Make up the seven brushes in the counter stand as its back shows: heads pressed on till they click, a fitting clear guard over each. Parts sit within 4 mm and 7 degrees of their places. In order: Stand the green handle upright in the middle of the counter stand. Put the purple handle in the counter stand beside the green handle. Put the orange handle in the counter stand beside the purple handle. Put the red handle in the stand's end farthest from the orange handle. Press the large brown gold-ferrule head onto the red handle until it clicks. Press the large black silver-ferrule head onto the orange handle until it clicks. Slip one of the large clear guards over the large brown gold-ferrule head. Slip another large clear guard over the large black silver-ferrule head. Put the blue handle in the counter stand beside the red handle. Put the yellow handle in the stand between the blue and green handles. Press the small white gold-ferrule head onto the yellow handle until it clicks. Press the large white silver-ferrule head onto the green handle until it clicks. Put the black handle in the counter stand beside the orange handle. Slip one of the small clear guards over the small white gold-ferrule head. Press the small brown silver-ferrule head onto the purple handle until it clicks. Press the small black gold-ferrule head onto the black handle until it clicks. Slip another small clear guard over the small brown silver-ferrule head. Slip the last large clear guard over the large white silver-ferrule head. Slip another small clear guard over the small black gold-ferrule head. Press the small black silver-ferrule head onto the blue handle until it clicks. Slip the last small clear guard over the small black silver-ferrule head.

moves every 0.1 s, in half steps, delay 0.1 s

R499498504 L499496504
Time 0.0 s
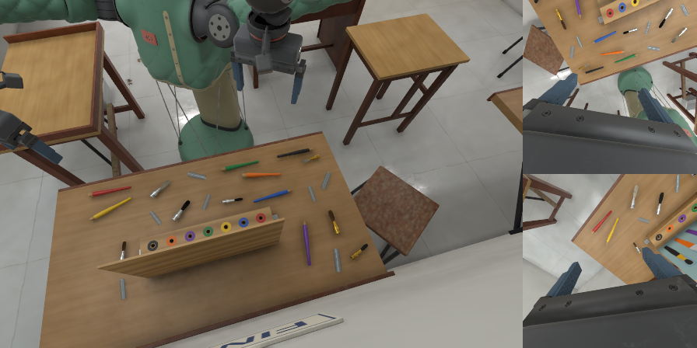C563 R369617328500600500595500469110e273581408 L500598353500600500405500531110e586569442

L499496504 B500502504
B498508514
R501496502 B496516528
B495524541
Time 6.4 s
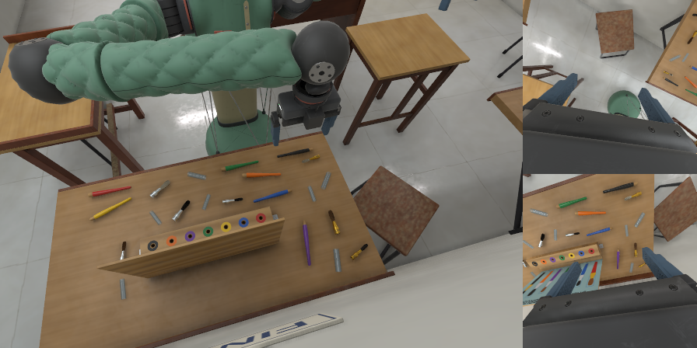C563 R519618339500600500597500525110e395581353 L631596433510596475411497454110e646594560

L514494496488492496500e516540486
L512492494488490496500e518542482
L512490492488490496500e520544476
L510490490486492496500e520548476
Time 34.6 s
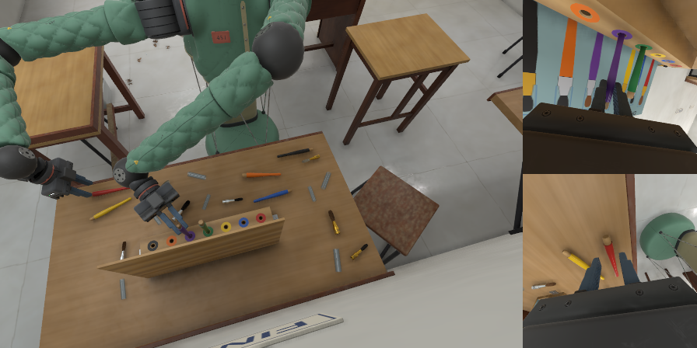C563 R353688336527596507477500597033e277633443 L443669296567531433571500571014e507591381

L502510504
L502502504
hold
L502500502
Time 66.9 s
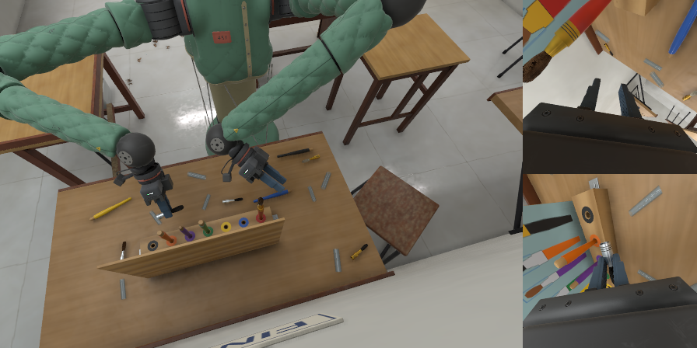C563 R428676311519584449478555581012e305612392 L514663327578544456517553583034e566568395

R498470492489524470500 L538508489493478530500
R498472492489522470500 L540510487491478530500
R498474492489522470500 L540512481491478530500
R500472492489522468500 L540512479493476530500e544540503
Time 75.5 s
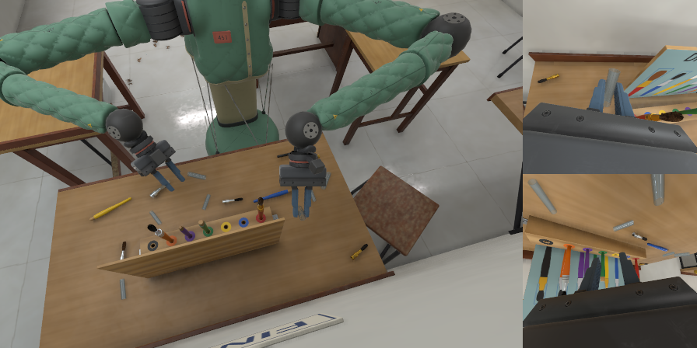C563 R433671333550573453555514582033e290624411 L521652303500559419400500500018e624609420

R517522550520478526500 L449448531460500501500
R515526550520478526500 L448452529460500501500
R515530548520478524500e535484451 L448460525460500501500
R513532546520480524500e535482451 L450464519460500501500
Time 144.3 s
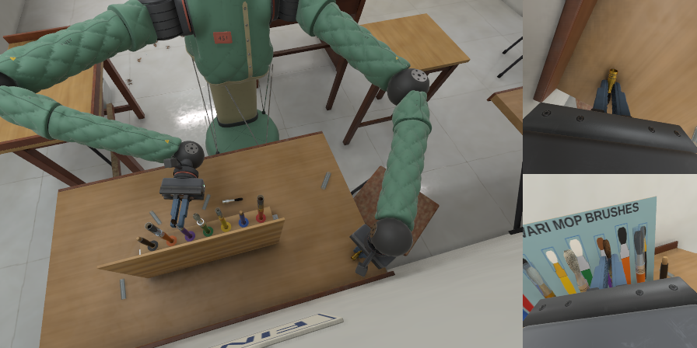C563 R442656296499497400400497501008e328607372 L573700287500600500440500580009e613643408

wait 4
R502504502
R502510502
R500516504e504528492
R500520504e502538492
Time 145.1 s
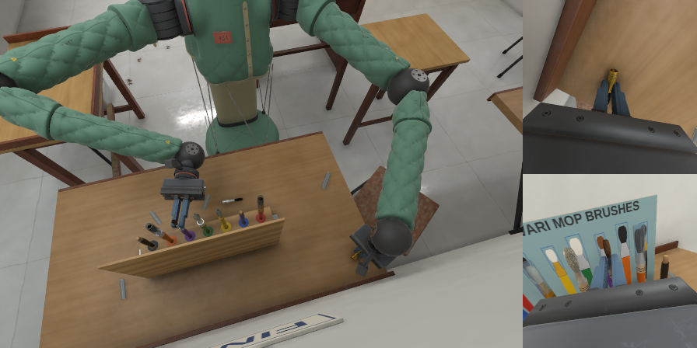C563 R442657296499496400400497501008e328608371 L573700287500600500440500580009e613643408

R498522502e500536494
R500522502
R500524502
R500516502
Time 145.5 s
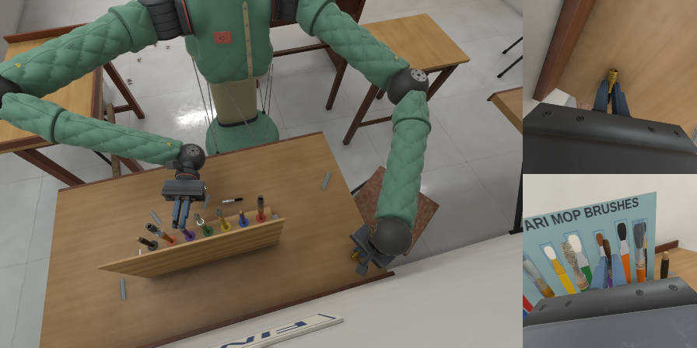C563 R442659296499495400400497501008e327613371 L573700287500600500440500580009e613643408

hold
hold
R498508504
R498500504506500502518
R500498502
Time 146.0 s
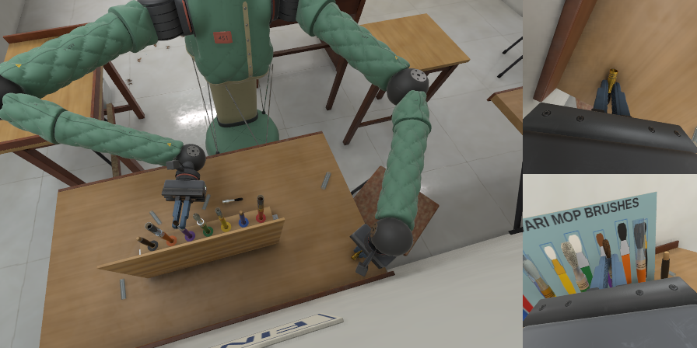C563 R442659296499495400400497501008e327614371 L573700287500600500440500580009e613643408

L500496504
hold
R500494506
R500494508 L500494504
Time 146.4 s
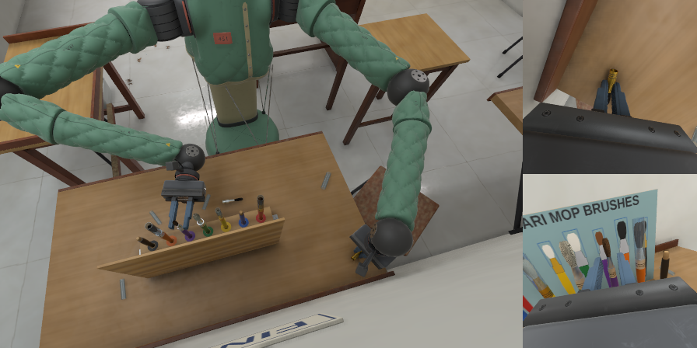C563 R442659296499497400400497501026e327613371 L573700287500600500440500580009e613643408

R500496510 L498490504500502500500
R500496520502500500500 L490478512496506498500
R497496532506500498500 L478468520492510494500
R489490536514500496500 L463464533488518490500
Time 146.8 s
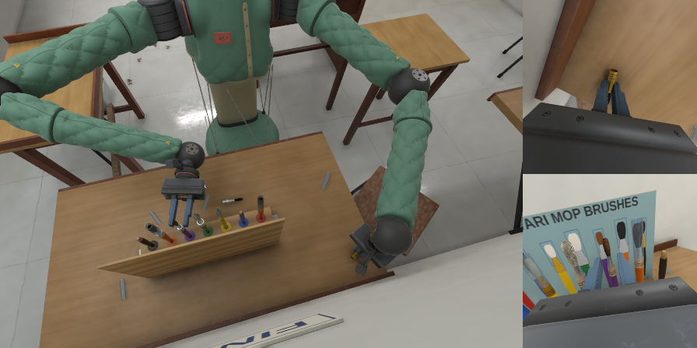C563 R442659298499498400400497501026e326613372 L572698288501600499441501581009e614642409

R479486530524500496503 L447464543484526486500
R472484520530500495500 L441466547482528486500
R468482515534502495500e467476533 L435468547480528484500e512486512
R466484511538502495500e467474535 L433472545482528484500e506484506
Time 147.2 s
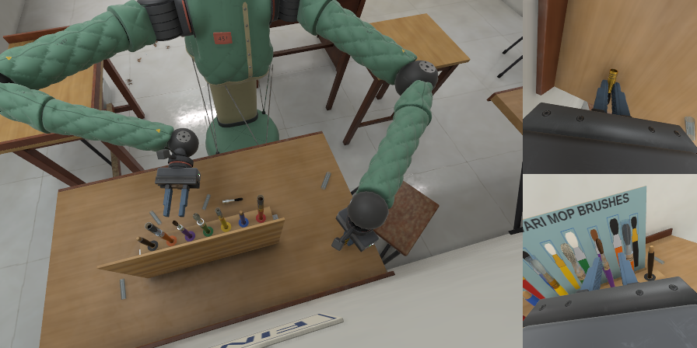C563 R438657304499513401400500501029e319611378 L561691296509599487457516589009e620639413

R464480507538502493500e467478537 L429472545482530482500e500486500
R460478503538502493500 L427472543482530482500e496486494
R460476503538502493500e473484534 L425472543482528482500
R460476501536502495500 L425474541484528480500
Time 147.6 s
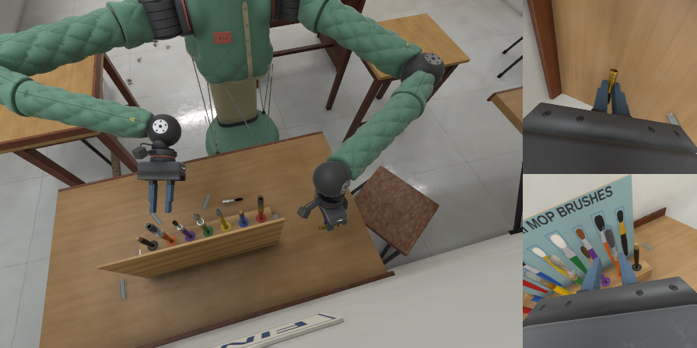C563 R428653305499543410400504503029e308606390 L544685306518593468482535592009e622633415

R460472499536504495500 L421472539482528480500
R458478499538504495500 L419478539482528480500
R458472497538504495500 L415474535482528478500
R458472497538506495500 L415474531484526476500
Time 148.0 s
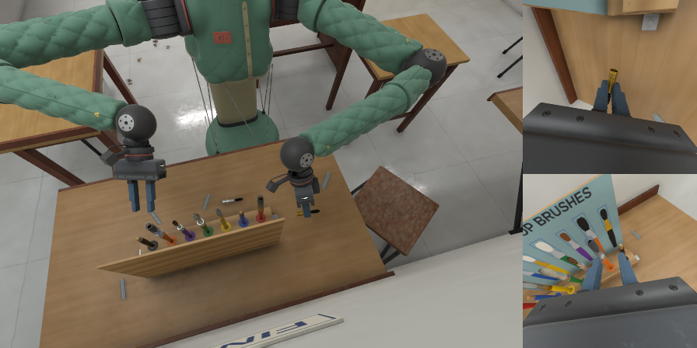C563 R419648304499566424400507507029e303603396 L527679314523584451508548587009e618628411

R458474497538506495500 L415476529484526478500
R458472497538506495500e502482502 L414476527484526478500
R460472499538504495500 L414474525484526476500
R462472499536506497500 L412474522484524476500
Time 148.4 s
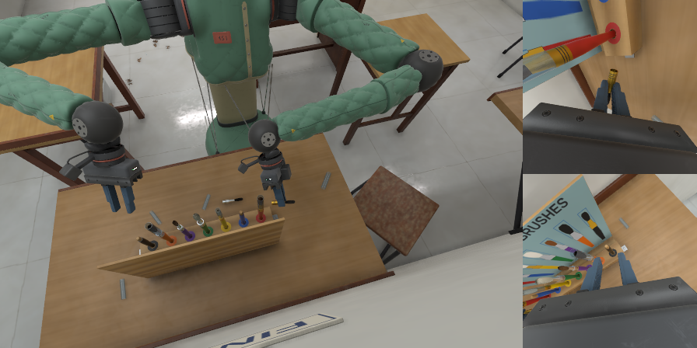C563 R411644303499582443401508512029e302601399 L510675319525575438530555578009e611625405

R460474497536506497500 L408476518482524474500
R462472497536506497500 L410476512482524474500
R462470499538506499500 L408476508482524474500e419466453
R466472503538506499500e524482478 L410474504482522474500
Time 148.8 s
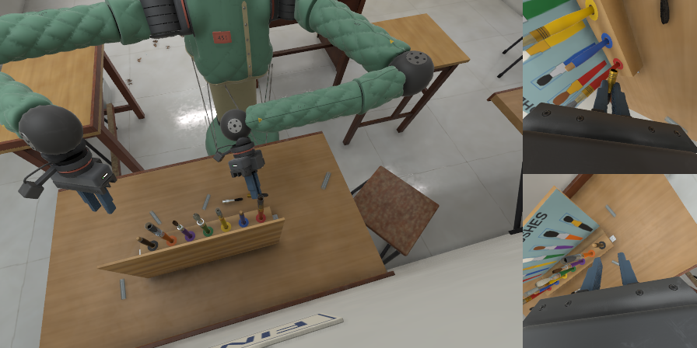C563 R401638302500595470402506519029e304598397 L488670323526559424556555562009e593616393

R468474505536506499500e526478478 L408474502484522472500
R474476504530506499500 L410476496484522474500
R480480504526504500500 L408476490482522472500
R488488504516502500500 L412476484482520472500
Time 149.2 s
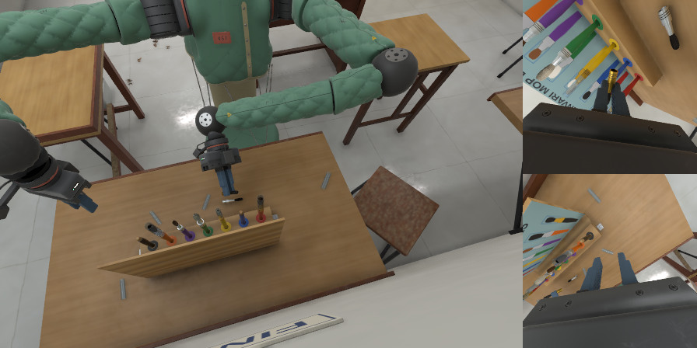C563 R395634302500600492403502523029e307595396 L471666322523546414573550546009e579610387

R496492504 L410476480482520472500
R500494504502500502500 L410474474482520472500e404466478
L411476468482520472500e404466482
R502496502 L411474460481520470500
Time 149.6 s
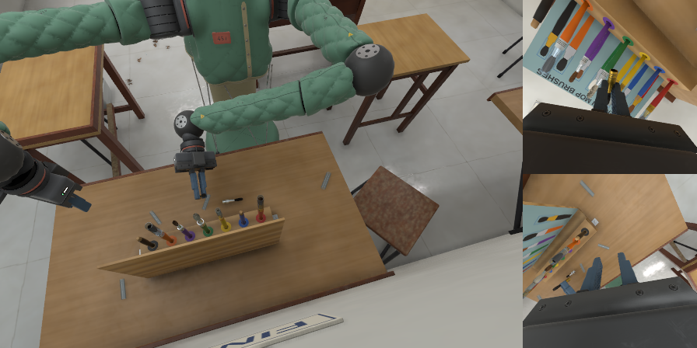C563 R393632302500600500403500524029e308594394 L449661316517527405589536526009e554599381

L415476453481518470500
L417476447482516472500
L415474439480516472500e402486494
L423476435480516472500e406490496
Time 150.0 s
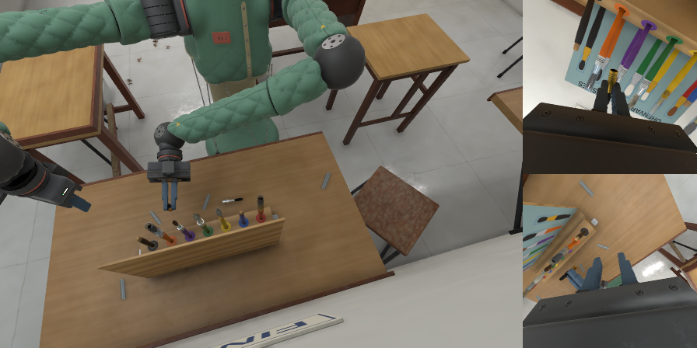C563 R393632302500600500403500524029e308594394 L432657306510513401597520512009e540595379

L429478433482514474500e414498497
L447484441486510480500
L465492455492508486500
L486498476496504494500
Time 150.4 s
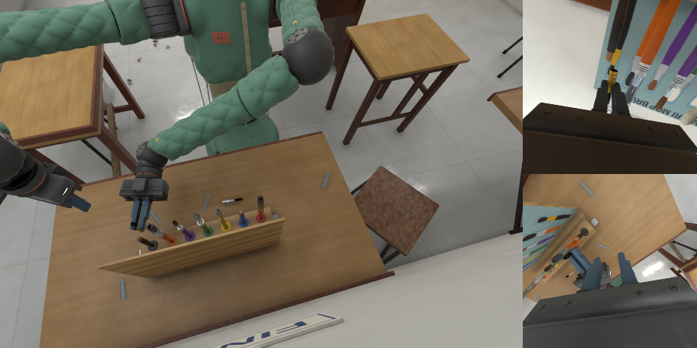C563 R393632302500600500403500524029e308594394 L417653292502498400600503502009e523592379

L498498492
L502498500
L502496502500500500500
hold
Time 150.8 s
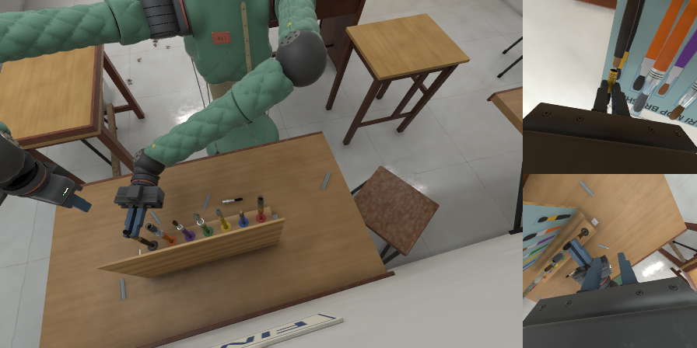C563 R393632302500600500403500524029e308594394 L415653289500496400600500500009e520593379

hold
L502498502
hold
hold
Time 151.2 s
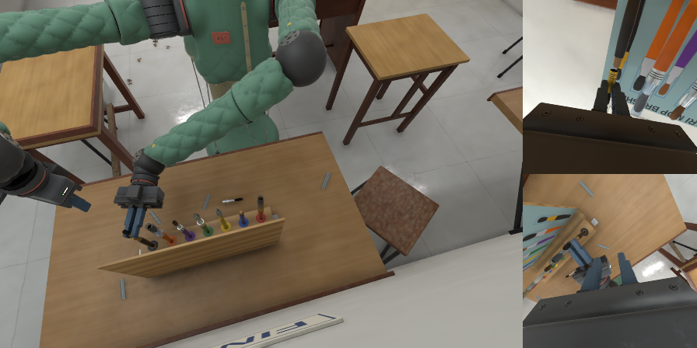C563 R393632302500600500403500524029e308594394 L415654289500497400600500500009e520593379

hold
hold
L502498502500500498500e496522494
L502500502500500496500e502532492
L502506502498500496500e504542490
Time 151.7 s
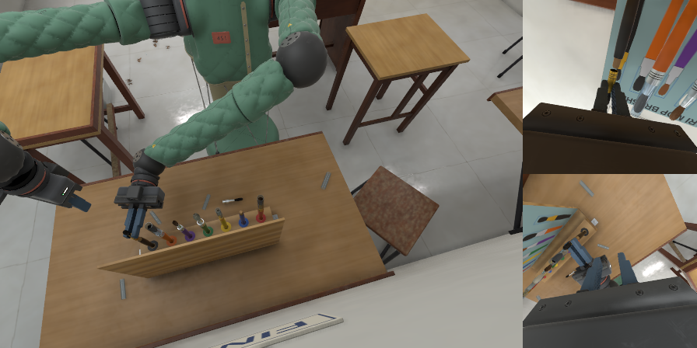C563 R393632302500600500403500524029e308594394 L415654288500497400600498500009e521595379

L502510504498500496500e502544490
L502508504
L502502502
hold
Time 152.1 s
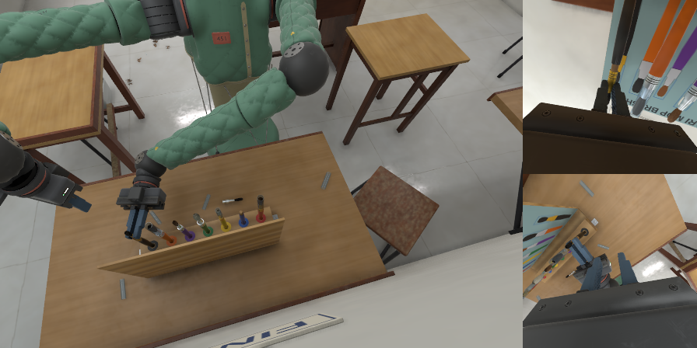C563 R393632302500600500403500524029e308594394 L415656288500496400600497500009e522599378

hold
hold
L502500502
L502502504
L500508504
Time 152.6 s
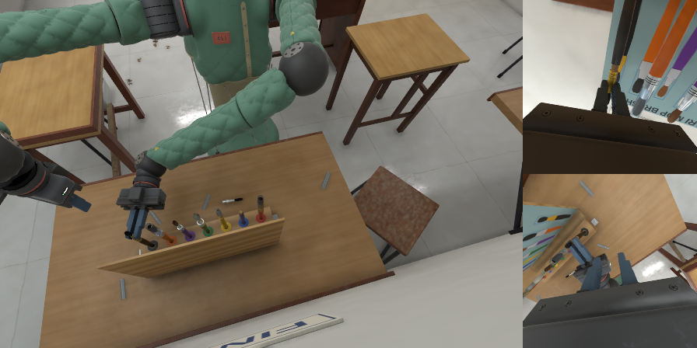C563 R393632302500600500403500524029e308594394 L415656288500496400600497500009e522599378

L500516504
L502520502
L502520502
R502498502 L500520504
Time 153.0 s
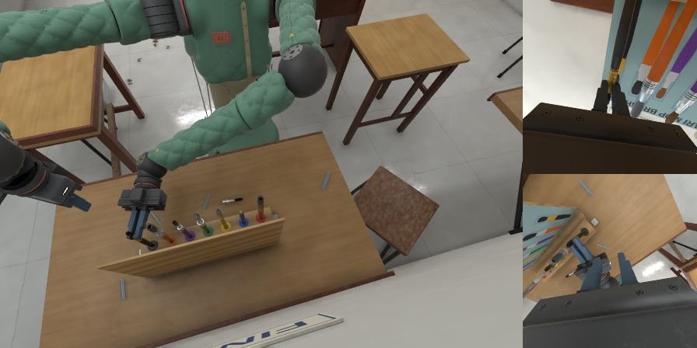C563 R393632302500600500403500524029e308594394 L415658288500494400600497500009e522601377

L500516502
hold
hold
hold
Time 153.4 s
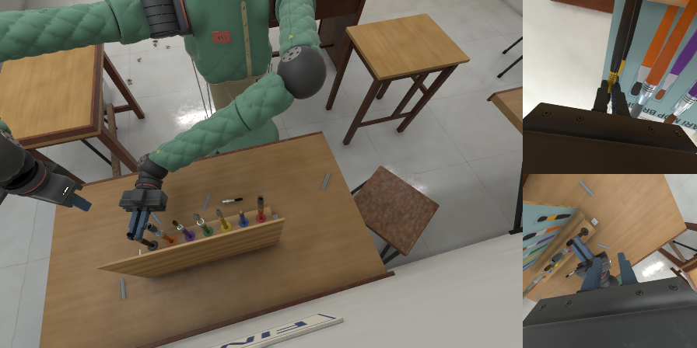C563 R393632302500600500403500524029e308594394 L415659288500493400600497500009e521602377

L500508504
L500502504506500500518
L502500504506500500500
hold
hold
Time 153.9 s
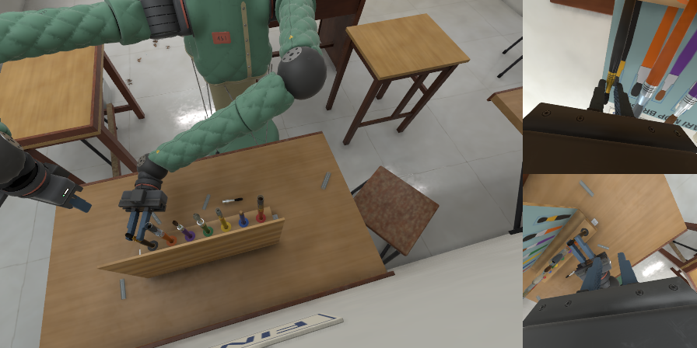C563 R393633302500600500403500524029e308594394 L415659288500495400600497500027e522602377

hold
L502492508
L502496512
L506498526502500500500
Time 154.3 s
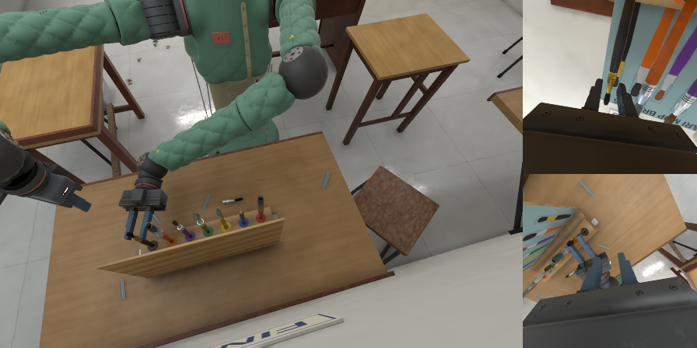C563 R393632302500600500403500524029e308594394 L415659289500496400600497500027e522601377

L517500542508500498500
L539504557516498496500e534484503
L559508567526496494507e554476507
R506498506 L575510565532496491500e570472511
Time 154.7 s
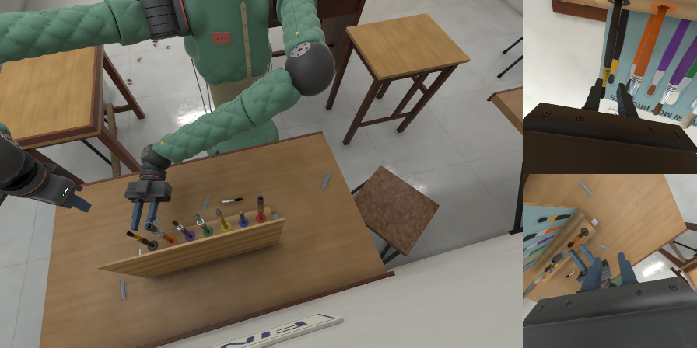C563 R393633302500600500403500524029e308594394 L419660297500502400600495500027e528598378

R510504508 L587514563536498489500e580472515
R528518516 L595516558540498487500
R546536527 L597514556540498489500
R563550539e516506480 L599514552540498489500
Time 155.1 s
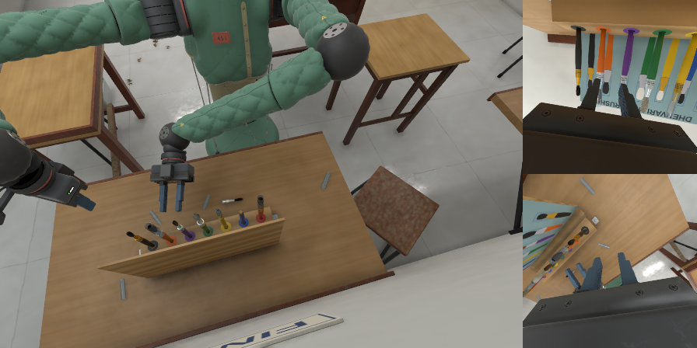C563 R396634303500600500403500524029e309594393 L436663310503527404599487500034e545589382

R573558545 L603514548538500489500
R577562549 L605514546540500491500
R577564549 L605516542540500491500
R577566547e529508467 L607514540540502491500e587480542
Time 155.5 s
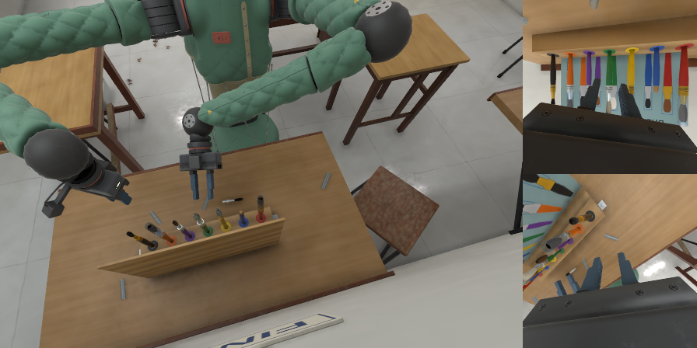C563 R410647312499600500403499524029e311596390 L457667320506552415598481495034e566583389

R575568545e535504463 L609514538540502491500
R575568543e539508459 L609514536540502491500
R575570541e543512455 L611514534540504493500
R575570535e547514453 L607514532538504493500
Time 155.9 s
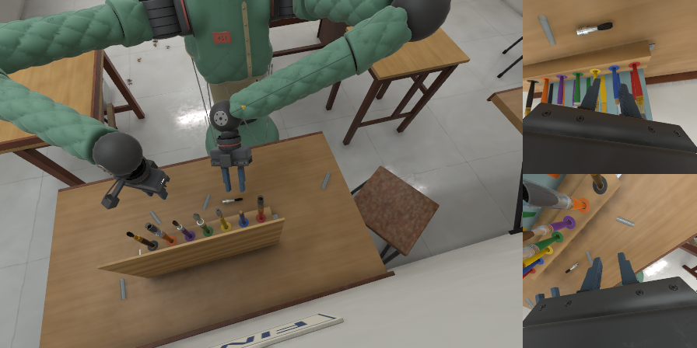C563 R426662321499600500403499524029e317597384 L480670328509574433596477487034e585578400

R575574531e555516449 L609514532540504493500
R570574523e557520449 L605516530540504493500
R566572519e559522449 L605514530540504495500
R550562513e547522459 L605516530540506495500
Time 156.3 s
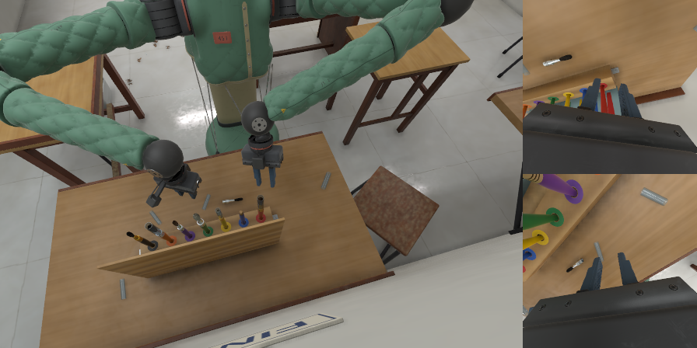C563 R442678327499600500403499524029e327599374 L503674334511589456595478477034e602577411

R532544507e534518471 L605516528538506497500
R514522504 L599518528538506497500
R504508504 L597516528538506497500
L595520530540506497500
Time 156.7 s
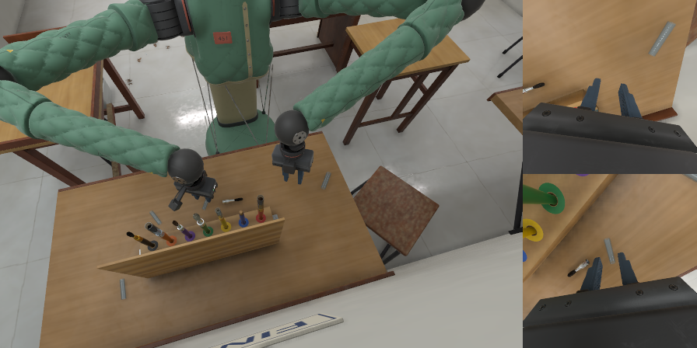C563 R449689329499600500403499524029e334602369 L525678340511598483593483468034e614581420

L589522528538506499500e526536510
L587524528538506499500e522532508
L583526529536504501500e518534504
L564526523528504502500
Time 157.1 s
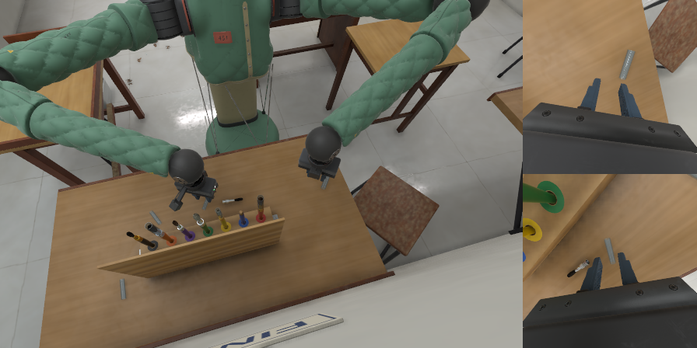C563 R449689329500600500403500524029e334602369 L544683346512599511591493460034e622587425

L542522515516504500500
L522516510508502498500
L508506506
hold
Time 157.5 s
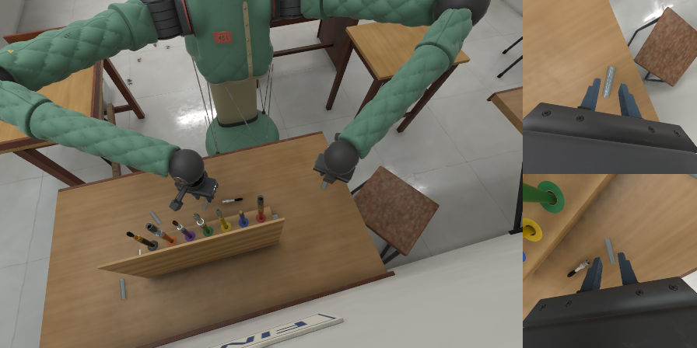C563 R450689329500600500403500524029e334602369 L554688349512596525590500457034e625592427

L500498502
hold
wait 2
R502500502
R500506502
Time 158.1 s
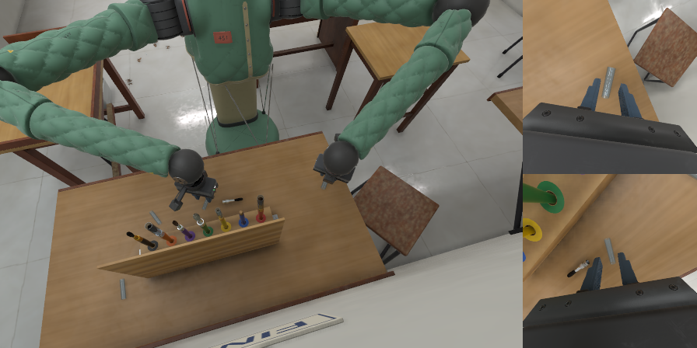C563 R449689329500600500403500524029e334602369 L554689349512596525590500457034e625592426

R500522502
R500538504
R500542504
R500534502
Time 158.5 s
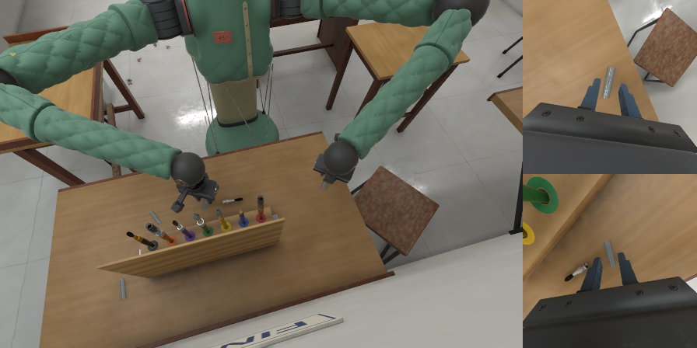C563 R449694329500600500403500524029e334604368 L554689349512596525590500457034e625592426

R500520502
R500508504
hold
hold
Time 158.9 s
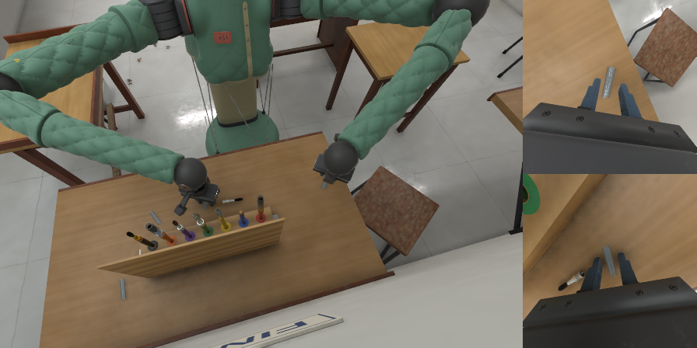C563 R449700329500600500403500524029e334607367 L554689349512596525590500457034e625592426

R502498502500500500482
hold
hold
hold
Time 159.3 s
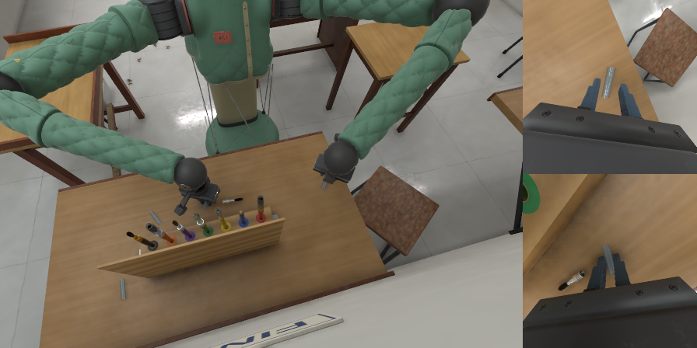C563 R449700329500600500403500524013e335607367 L554689349512596525590500457034e625592426

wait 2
R500494502e510498494
R500490502498500500500e508494496
R500474498494498500500
R498460492488498500500
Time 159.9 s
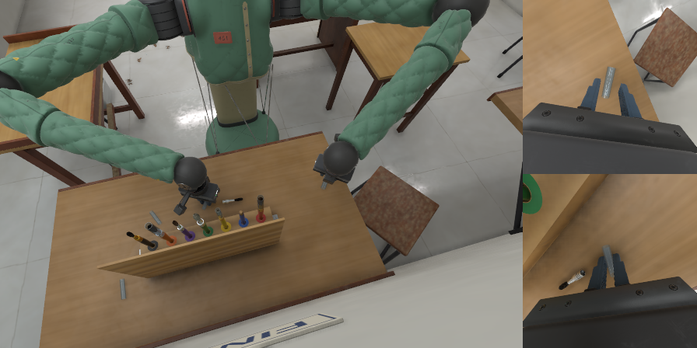C563 R449699329500600499403500524013e335606367 L554689349512596525590500457034e625592426

R498446486478498500500
R496442482470496501500
R496442480466494501500e496474510
R494442478464494503500
